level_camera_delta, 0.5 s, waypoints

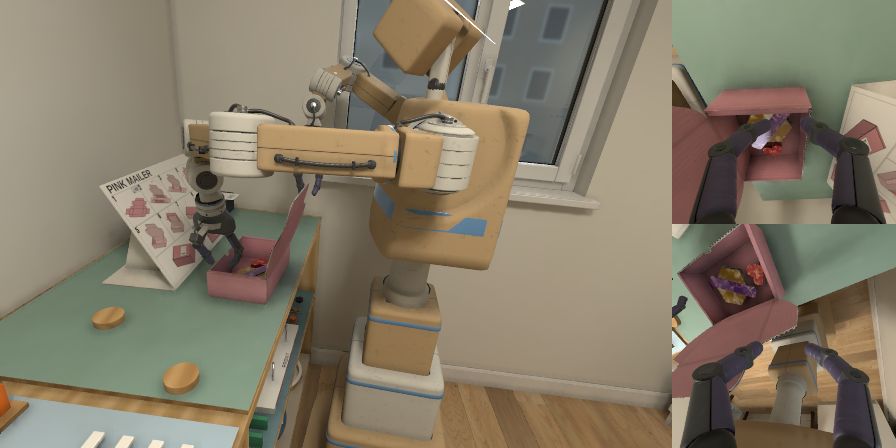R -58 290 971, -1 97 -26, 52 22 83, 49, tips 0 -33 146, 0 33 146. L -242 410 729, 3 97 24, -99 0 12, 34, tips 0 28 146, 0 -23 147. Base. Camera 530, 3 37 93, 100 -8 0

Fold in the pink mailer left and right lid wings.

R483543478500500500501t500500500i500500500 L499520501500500500495t500496499i500500499 B500500500
